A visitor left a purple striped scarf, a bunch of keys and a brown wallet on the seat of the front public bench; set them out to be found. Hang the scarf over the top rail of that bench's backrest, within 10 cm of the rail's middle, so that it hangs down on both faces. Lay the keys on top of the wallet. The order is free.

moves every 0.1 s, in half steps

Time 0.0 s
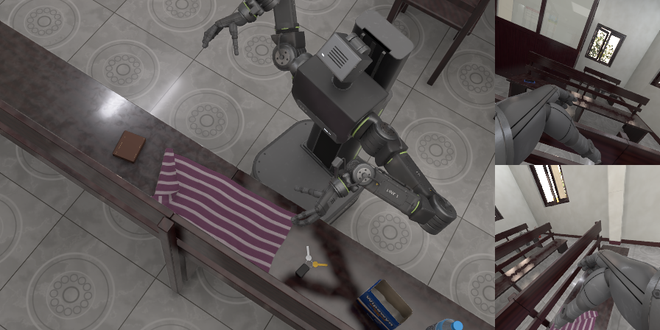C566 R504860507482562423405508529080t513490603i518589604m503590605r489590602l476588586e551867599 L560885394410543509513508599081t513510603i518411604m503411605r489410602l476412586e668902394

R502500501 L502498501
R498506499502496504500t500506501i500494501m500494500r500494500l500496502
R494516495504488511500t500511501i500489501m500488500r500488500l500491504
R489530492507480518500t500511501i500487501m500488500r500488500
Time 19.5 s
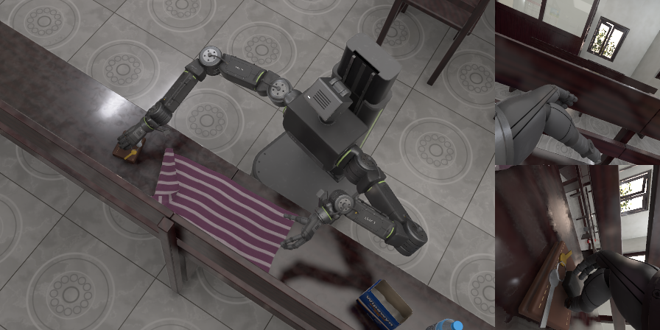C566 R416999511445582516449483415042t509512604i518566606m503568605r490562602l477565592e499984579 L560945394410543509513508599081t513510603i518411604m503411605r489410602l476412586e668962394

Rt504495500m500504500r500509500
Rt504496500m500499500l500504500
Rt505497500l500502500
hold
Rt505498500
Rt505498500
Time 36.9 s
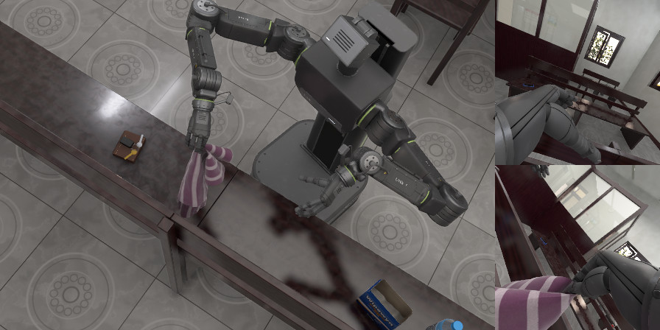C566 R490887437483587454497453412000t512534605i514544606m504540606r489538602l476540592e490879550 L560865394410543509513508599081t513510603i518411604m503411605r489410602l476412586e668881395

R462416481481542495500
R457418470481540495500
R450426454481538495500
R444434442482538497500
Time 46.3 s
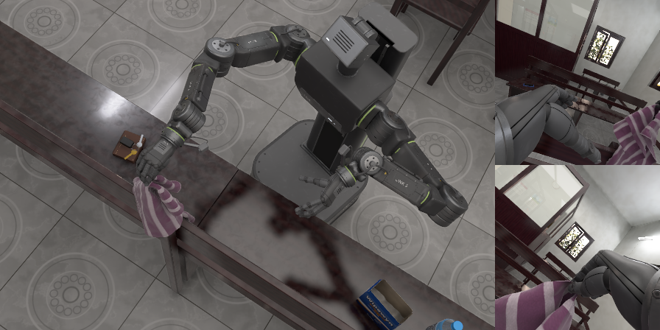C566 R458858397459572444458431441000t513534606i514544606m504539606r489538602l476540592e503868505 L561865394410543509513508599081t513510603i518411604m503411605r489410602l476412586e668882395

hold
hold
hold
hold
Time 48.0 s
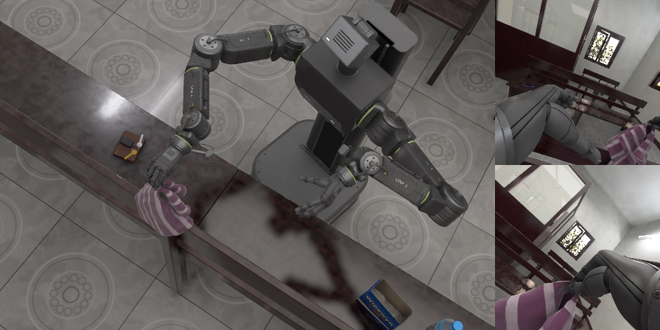C566 R463880403459572444458431442000t513534606i514544606m504539606r489538602l476540592e494879516 L560865394410543509513508599081t513510603i518411604m503411605r489410602l476412586e668881395

R500512503
hold
hold
hold
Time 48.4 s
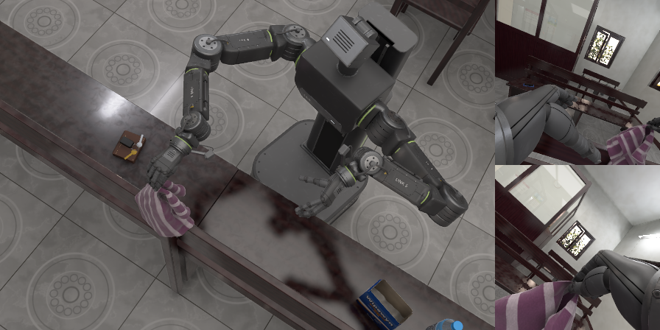C566 R463881403459572444458431441000t513534606i514544606m504539606r489538602l476540592e494880516 L561865394410543509513508599081t513510603i518411604m503411605r489410602l476412586e668881395

hold
hold
hold
hold
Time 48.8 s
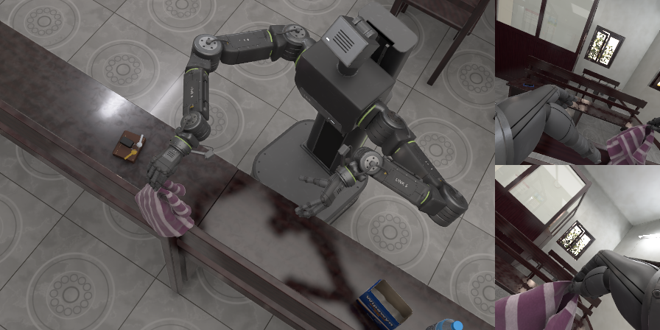C566 R462881403459572444458431441000t513534606i514544606m504539606r489538602l476540592e494880516 L561865394410543509513508599081t513510603i518411604m503411605r489410602l476412586e668881395

hold
hold
hold
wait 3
R488504486497500500500
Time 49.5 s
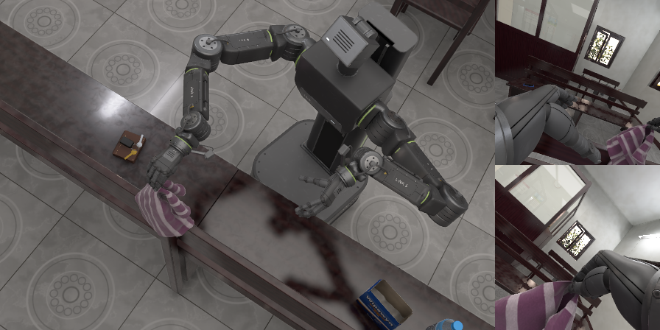C566 R462881403459572444458431441000t513534606i514544606m504539606r489538602l476540592e494880516 L561865394410543509513508599081t513510603i518411604m503411605r489410602l476412586e668881395

R476512469496500502500
R464520452492500504500
R460526444491500506500
R457536444
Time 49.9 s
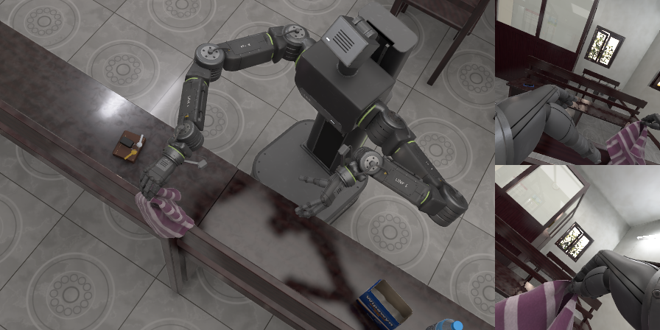C566 R457884395458569441459428444000t513534606i514544606m504539606r489538602l476540592e497883508 L560865394410543509513508599081t513510603i518411604m503411605r489410602l476412586e668881395

R460546450494500505500
R467554460495502504500
R476564469
R483570482
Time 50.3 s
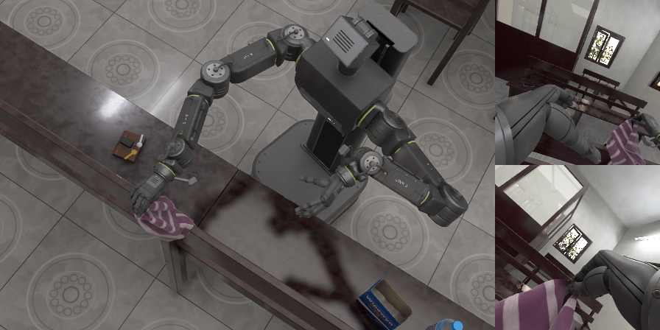C566 R450893386457567440461426446000t513534606i514544606m504539606r489538602l476540592e502889497 L561865394410543509513508599081t513510603i518411604m503411605r489410602l476412586e668881395

R490574493501500498500
R496574502e505536494
R502574507504500498500
R504574511505500496500
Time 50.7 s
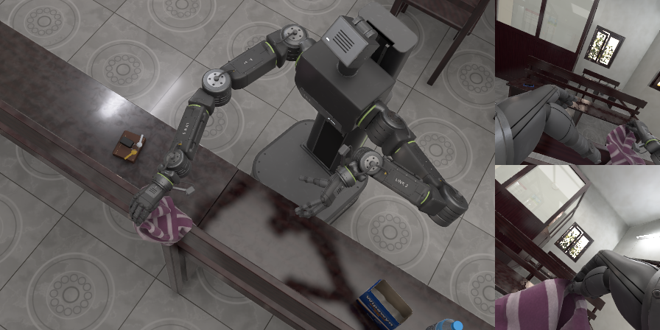C566 R449907385457568440460427445000t513534606i514544606m504539606r489538602l476540592e503896495 L561865394410543509513508599081t513510603i518411604m503411605r489410602l476412586e668881395

R504572511
R504564511502500497500
R504552508504500498500
R502530507
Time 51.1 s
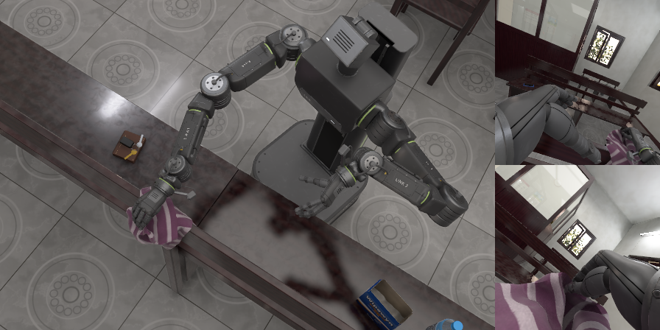C566 R450919386459570442459429443000t513534606i514544606m504539606r489538602l476540592e503903496 L561865394410543509513508599081t513510603i518411604m503411605r489410602l476412586e668881395

hold
R502502504
hold
hold
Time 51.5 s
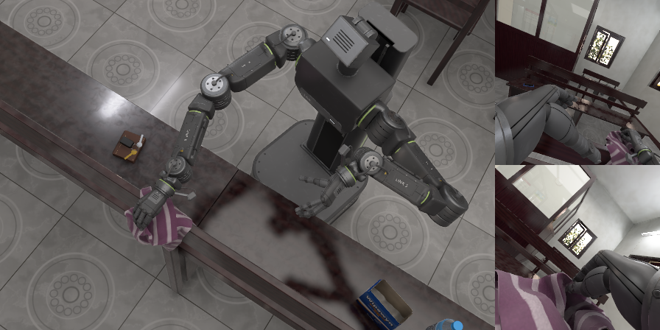C566 R450921387459571443459429442000t513534606i514544606m504539606r489538602l476540592e503904496 L561865394410543509513508599081t513510603i518411604m503411605r489410602l476412586e668881395

hold
L486508489506498502500
L471518473515496504500
L450530450524494505500
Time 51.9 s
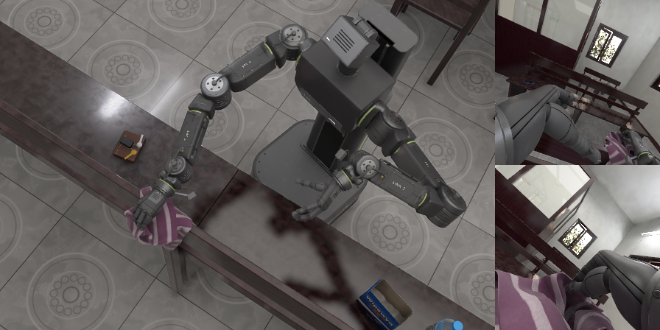C566 R450921387459571443459429442000t513534606i514544606m504539606r489538602l476540592e503904496 L557867391409541510512503599081t513510603i518411604m503411605r489410602l476412586e667881394

L437538434531492506500
L429544425535490507500
L427546421537488508500
R501498506 L427546421538488509500
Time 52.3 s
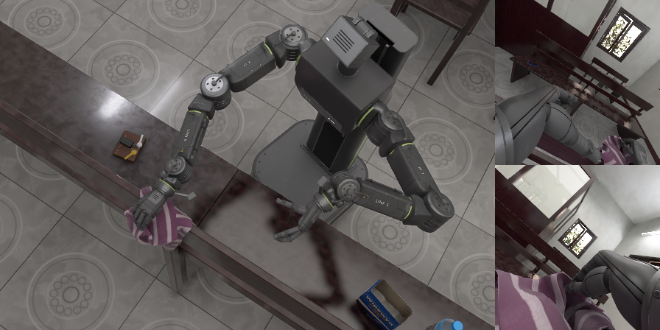C566 R450921387459571443459430442000t513534606i514544606m504539606r489538602l476540592e503904496 L544875377407535513507481598081t513510603i518411604m503411605r489410602l476412586e658882390

L425546420538488509500e435502483
L425548420538488509500
L424546422538488509500
L424546422538488509500
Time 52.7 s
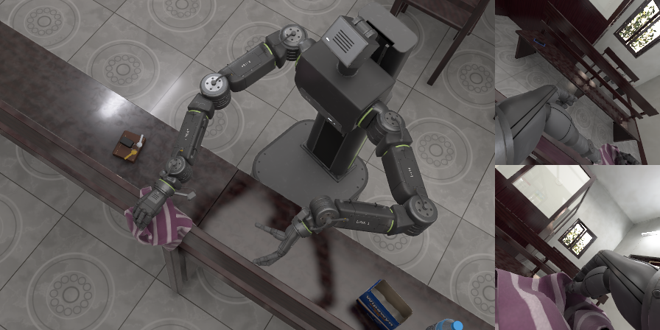C566 R450921387459571443459430442000t513534606i514544606m504539606r489538602l476540592e502904497 L531883362405527515502458591081t513510603i518411604m503411605r489410602l476412586e646883388

L424546422538488509500
L425546420537488508500
L424546422537488508500
L429544425537488508500e397516510
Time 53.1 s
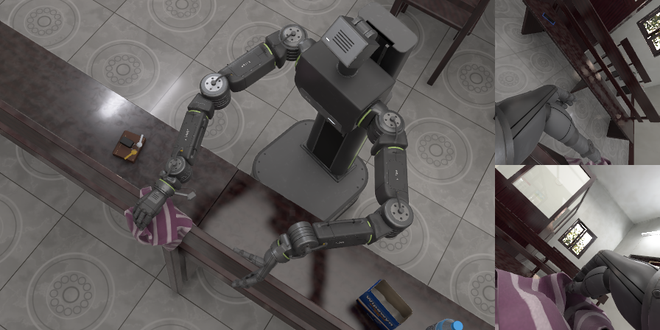C566 R450921387459571443459430442000t513534606i514544606m504539606r489538602l476540592e502904497 L517892348403519514499438579081t513510603i518411604m503411605r489410602l476412586e630886387

L434540432534490508500e392514516
L448532446525490507500
L462522461519492505500
L479512479
